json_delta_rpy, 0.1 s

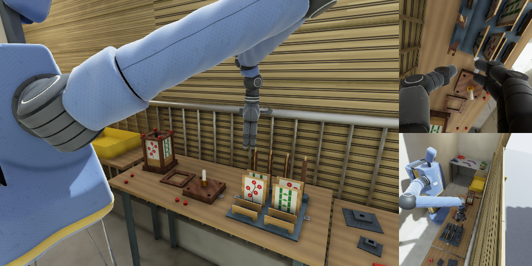R 746 -257 239, -2 1 -100, -87 -50 1, 32, tips 0 -28 176, 15 26 178, -15 27 178. Base. Camera -55 -762 595, 67 68 -31, 70 -71 -4

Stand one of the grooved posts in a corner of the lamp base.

{"arm": {"position": {"x": 8.8, "y": -10.2, "z": 0.1}, "rotation": {"roll": 0.0, "pitch": -0.2, "yaw": 3.9}}}
